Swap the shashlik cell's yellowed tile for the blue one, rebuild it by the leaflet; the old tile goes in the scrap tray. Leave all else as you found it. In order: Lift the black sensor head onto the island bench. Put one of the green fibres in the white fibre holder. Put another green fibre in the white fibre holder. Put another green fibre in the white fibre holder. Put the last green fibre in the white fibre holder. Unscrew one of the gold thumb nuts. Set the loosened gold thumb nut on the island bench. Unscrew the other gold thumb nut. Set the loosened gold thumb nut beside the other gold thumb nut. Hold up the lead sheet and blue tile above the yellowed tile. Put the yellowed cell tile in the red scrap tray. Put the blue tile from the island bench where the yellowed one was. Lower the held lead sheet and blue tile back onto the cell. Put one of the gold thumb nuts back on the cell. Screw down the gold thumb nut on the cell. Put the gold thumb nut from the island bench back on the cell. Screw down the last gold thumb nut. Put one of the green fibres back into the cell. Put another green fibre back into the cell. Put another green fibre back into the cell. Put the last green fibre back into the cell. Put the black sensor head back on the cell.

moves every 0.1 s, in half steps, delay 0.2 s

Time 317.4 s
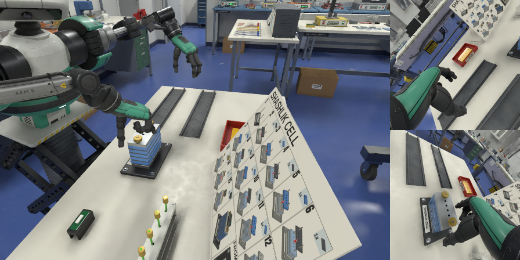C534 R458596386501600501582499557065t515493624i517601625m506544577r490541562l479539557e375541315 L489582477500600501417499556077t515499624i524407625m507407626r490460566l478461559e420554556

Rt500497499r500500502
R500498500t500507501i499497500r500500502
R498490501t500513501i499491500
R499480498t500516501i500490500
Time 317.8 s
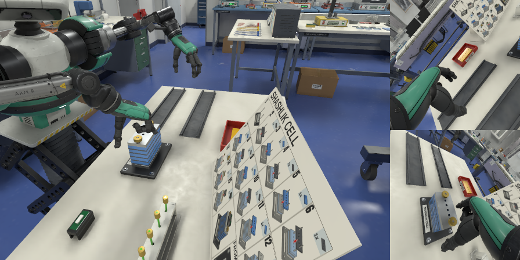C534 R458596386501600501582499557068t515489623i515601625m506544575r490541565l479539560e375541315 L490582477499600501417499556077t515499624i524407625m507407626r490460566l478461559e420554556

R504472488500506500500t500513500i500493499
R512470474500512500500t500513500i500492499
R521482454500522500500t500514500i500488500
R528494436500530500500t500513500i500488500
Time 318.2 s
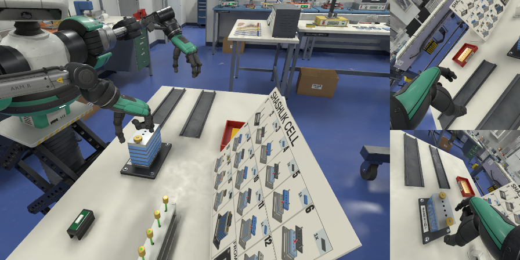C534 R459591383501600501584499554043t515508624i515589625m506544574r490541566l479539560e374540315 L489582477499600501417499556077t515499624i524407625m507407626r490460566l478461559e420554556

R534500425500534500500t500510500i500488500
R536500424500534500500t500509500i500488500
R534500425498534501500t500499500i500498500
R534500425497536499500t501506499i501492499m500500498r500500499l500500498e498494501
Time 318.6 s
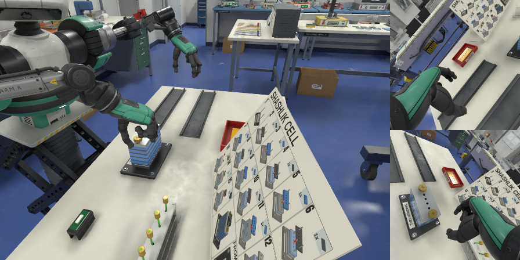C534 R466591369501600501594499533022t515522624i515573625m506544574r490541566l479539560e371541314 L489582477499600501417499556077t515499624i524407625m507407626r490460566l478461559e420554556

R534500425499536498500t500502500i500496500m500499500r500500501l501500500e502490503
R534498425499534498500t500503500m500500501e504494502
R535500427500534500500t500503499i500497499m500500501r500500501
R534500430500534500500t501512497i501488497m500500497r500500497l500500498
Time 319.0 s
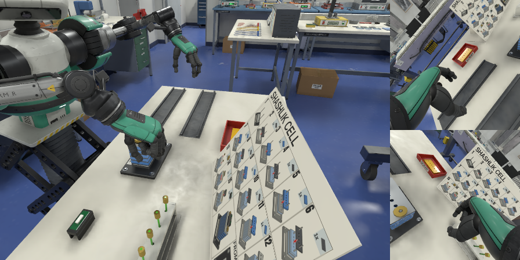C534 R473591353501600501600499508015t515525624i515568625m506543574r490541566l479539559e371540314 L489582477499600501417499556077t515499624i524407625m507407626r490460566l478461559e420554556

R529500437499530498500t500502500i500497500m500500499r500500499l499500500
R523504446497526499500t500505499i500494499m500500498r500500498l500501499
R518510456498522501500t499494502i499507502m500500502r500500502l500500501
R515516467500518500500
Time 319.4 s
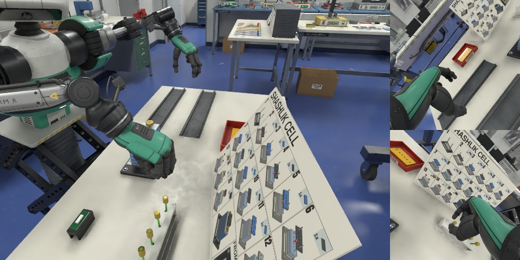C534 R479591339501600501599499486006t516531623i516562624m506543572r490541565l478539559e373540315 L489582477500600501417499556077t515499624i524407625m507407626r490460566l478461559e420554556

R509520480500514500500
R505520490
R502516496t500499500
R500512500499500498500
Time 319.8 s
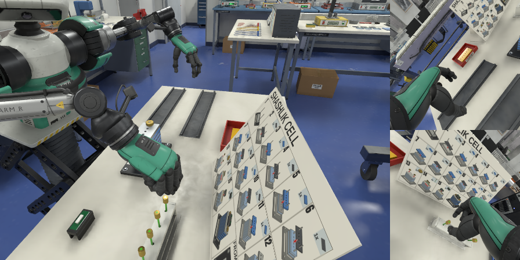C534 R481595334500600501597500476013t515527624i515567626m506543574r490540566l479539559e375541315 L490582477499600501417499556077t515499624i524407625m507407626r490460566l478461559e420554556

hold
hold
hold
hold
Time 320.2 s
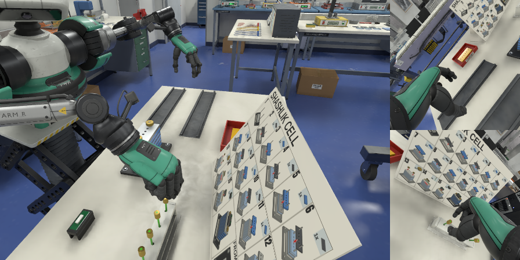C534 R481597334501600500597499476014t515526624i515567626m506543574r490540566l479539559e375542315 L489582477499600501417499556077t515499624i524407625m507407626r490460566l478461559e420554556

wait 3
R502510499t500503500i500496500
R503522501t500505500i500494500
R503524501i500494500
R503516501t500504500i500493500
Rt500504500i501494500
R500502500t500504500i501493500
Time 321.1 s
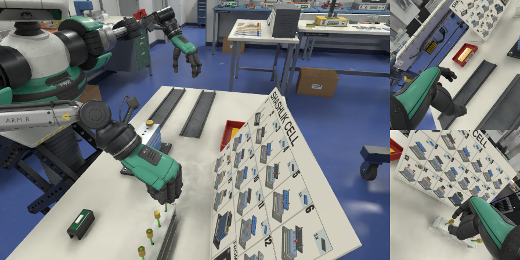C534 R482601334501600500597499476006t515531624i515561626m506543574r490540566l479539559e376543315 L489582477499600501417499556077t515499624i524407625m507407626r490460566l478461559e420554556

Rt500504500i501493499
Rt501503499i501495498
Rt501507498i501492497m500500497r500500497l500501498
Rt501508497i501493497l501500497
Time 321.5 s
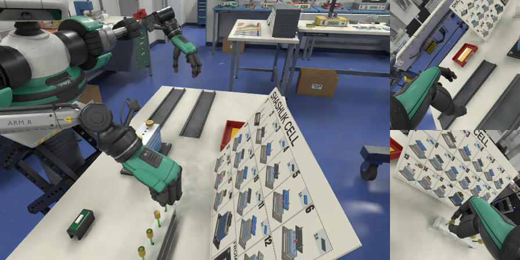C534 R482601334501600500597499477002t515532625i516556626m506543574r490540566l479539559e376543315 L489582477500600501417499556077t515499624i524407625m507407626r490460566l478461559e420554556

Rt500509498i501492498m500500497r500500497l501501497
Rm500500497r500500497l501501498
Rm500500497r500500497l500500498
Rt501508498m500500497r500500497l500500498
